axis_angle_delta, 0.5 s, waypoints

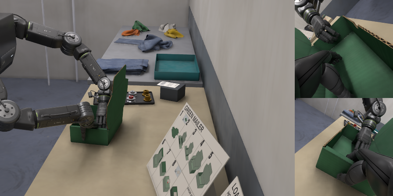R 463 -138 31, -18 11 -98, 28 96 5, 5, tips 13 29 104, 20 46 101, 4 47 97, -11 47 97, -27 48 94. L 520 12 8, 0 -2 -100, 8 100 -2, 81, tips 13 19 99, 18 -97 100, 3 -98 100, -10 -98 97, -24 -95 81. Base. Camera 677 -1642 787, 4 93 -36, 100 -3 2

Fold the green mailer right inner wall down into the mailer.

right position: 0.1 -0.1 -1.8; rotation: 0.16 -0.31 -0.94 0.7; gripper: 0.0; thumb: -0.2 2.6 -1.2; index: -0.1 -0.6 -0.3; middle: 0.0 -0.7 -0.5; ring: 0.1 -0.8 -0.5; little: 0.4 -0.6 -0.2
left position: -0.1 0.2 -0.6; rotation: 0.95 0.30 0.07 1.0; thumb: 0.1 -0.2 0.0; index: 0.0 0.0 0.0; middle: 0.0 1.0 0.4; ring: 0.0 0.0 0.0; little: 0.0 0.1 0.1
base: 0.0 0.0 0.0
